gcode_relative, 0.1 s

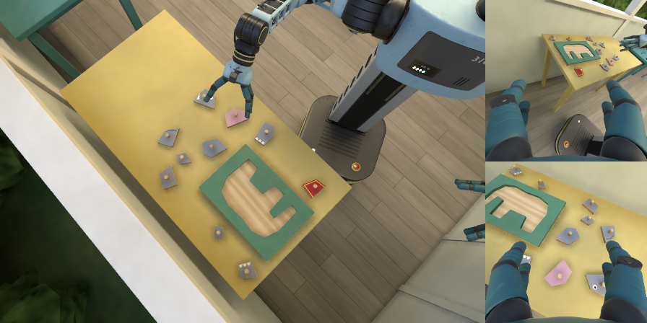R 336 -495 165, 68 -5 -73, 3 -99 10, 112, tips 19 -66 131, 19 66 131, -19 66 131, -19 -66 131. L 405 187 248, 37 -77 -52, -77 -57 30, 112, tips 19 66 131, 19 -66 131, -19 -66 131, -19 66 131. Base. Camera 656 -310 976, -20 -9 -97, -38 92 -1

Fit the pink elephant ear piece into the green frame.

T1 G91 G1 X-2.7 Y1.1 Z-2.4 A0.9 B-0.1 C-0.2 S111.7
